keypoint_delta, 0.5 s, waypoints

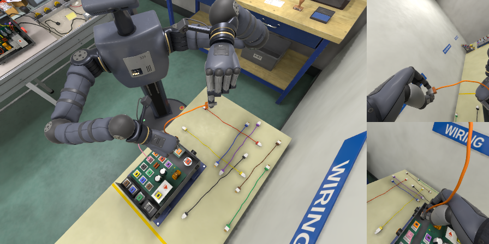R -85 610 212, 16 96 25, 88 -2 -47, 0, tips 17 41 125, 18 53 126, 6 44 64, -9 41 57, -21 40 52. L 42 367 234, -6 80 -59, 10 59 80, 4, tips 15 -32 124, 16 -58 125, 7 -45 63, -10 -43 56, -22 -42 51. Base. Camera 862, -7 90 43, 100 8 0

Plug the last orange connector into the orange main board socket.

R504544500497498505494501500t500514495i502486494m500501498r499503498l500502498 L557592513487487483485490493t502489497i502512496m500500500r500500500l501501500 B500500500
